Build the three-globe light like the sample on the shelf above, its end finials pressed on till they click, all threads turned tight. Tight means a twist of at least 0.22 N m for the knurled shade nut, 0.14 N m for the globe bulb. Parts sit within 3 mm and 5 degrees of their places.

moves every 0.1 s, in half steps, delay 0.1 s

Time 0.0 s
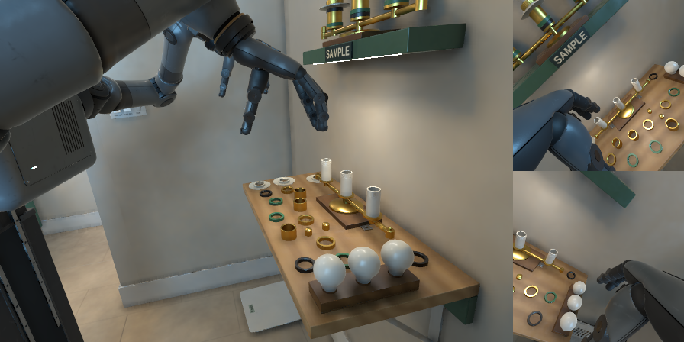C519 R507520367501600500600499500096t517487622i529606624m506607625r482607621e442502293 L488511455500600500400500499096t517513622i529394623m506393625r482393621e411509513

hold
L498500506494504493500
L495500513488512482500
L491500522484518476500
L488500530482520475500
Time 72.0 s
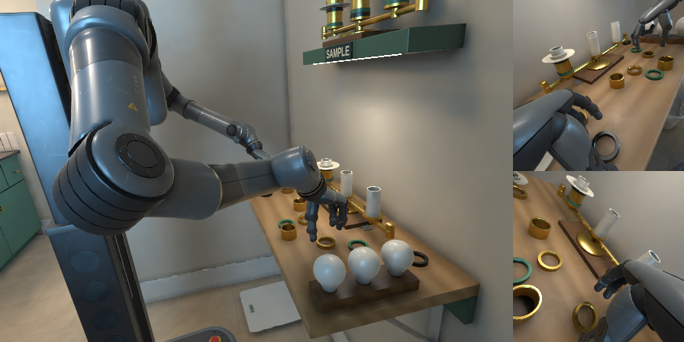C519 R533593403501600500580500560065t517506624i527587625m506587625r487540567e460523319 L497597490483592463405496532047t516497623i527411624m506456575r487460566e407516545

R501518503t500505500i499494500m500494500
R501536503t500511500i499489500m500489500
R501538503t500511500i499488500m500488500
R501534503t500510500i499488500m500488500
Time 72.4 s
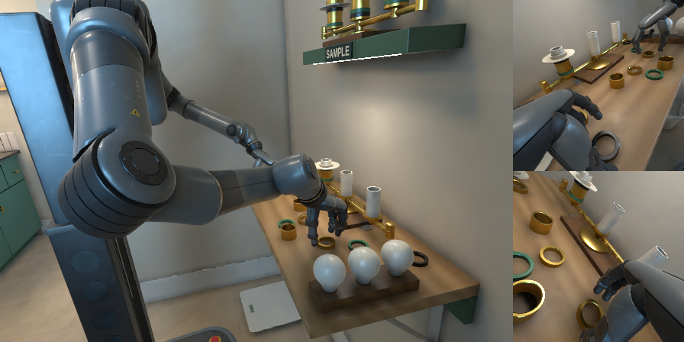C519 R533599404500600500580500560047t517514624i526578625m506578625r487540567e459527322 L497597490483592463405496532047t516497623i527411624m506456575r487460566e406516545

R500520500t500510500i500495500m500494500
Rt500498500i500495500m500500499
Rt501502499i500499499m500498499
Rt501505499i500497499m500496499r500500497
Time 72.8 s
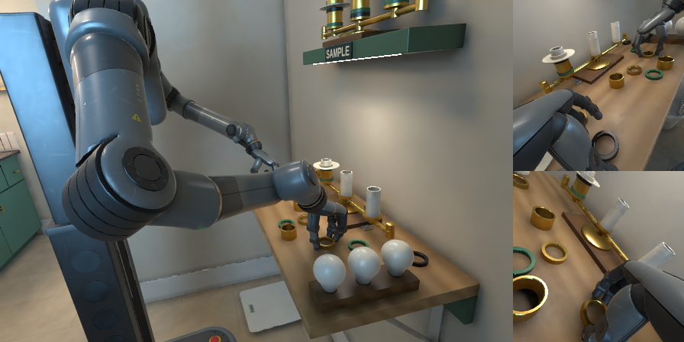C519 R533601404501600500580499560042t516515624i526573625m506574625r487540567e459527322 L497597490483592463405496532047t516497623i527411624m506456575r487460566e406516545

hold
Rt501507500i500497500r500500497
R499500497m500496500r500500497
R498490499
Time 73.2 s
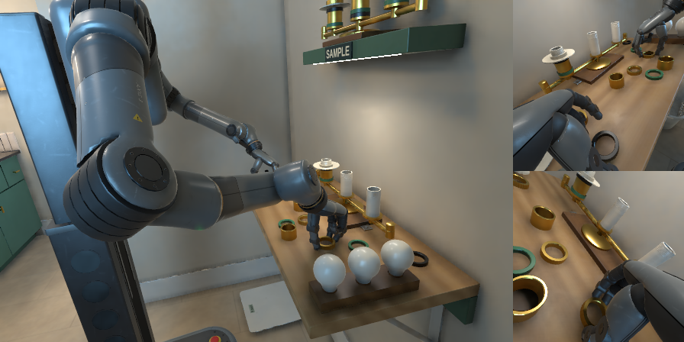C519 R533601404500600500580500560041t516515624i526573625m506573625r487540563e459527322 L497597490483591463405496532047t516497623i527411624m506456575r487460566e406516545

R499476508500492500500
R500462520500482500500t501507499i500496500m500496499r500500497
R502452542500480500500e546474498
R502446564500480500500
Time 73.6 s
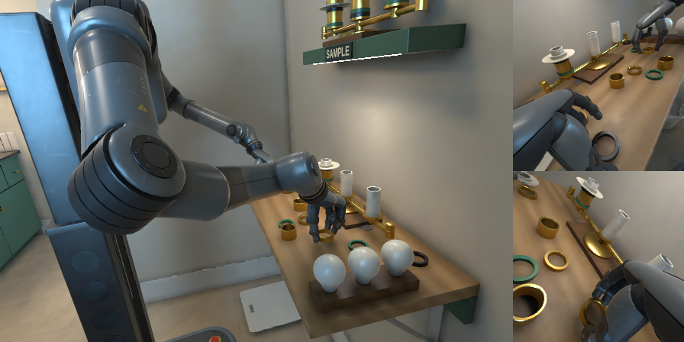C519 R533593409501600500573500568041t517515624i526573625m506573625r487540560e465523321 L497597490483592463405496532047t516497623i527411624m506456575r487460566e406516545

R503444581500480500500t500507499r500501498
R503446590500480500500
R505448597502480501500
R507450598502480501500
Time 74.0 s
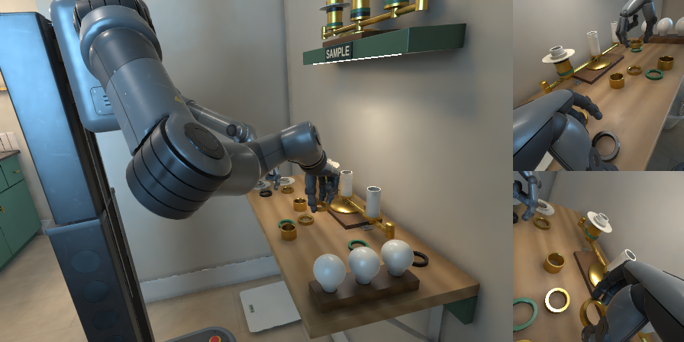C519 R534583425501600500563500577041t517515623i526572625m506572625r487541558e474524326 L497597490483592463405496532047t516497623i527411624m506456575r487460566e406516545

R509452599500480500500
R510454600500480500500
R513458599500480500500
R517462600500480500500
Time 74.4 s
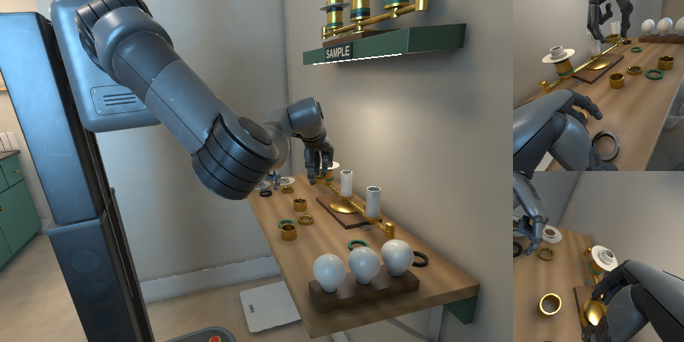C519 R537572450500600500549500587041t516515623i526572625m506572625r487541558e492526345 L497597490483592463405496532047t516497623i527411624m506456575r487460566e406516545

R521464600500480500500
R526468598502480501500
R533476587503480499500
R539486573501480498500
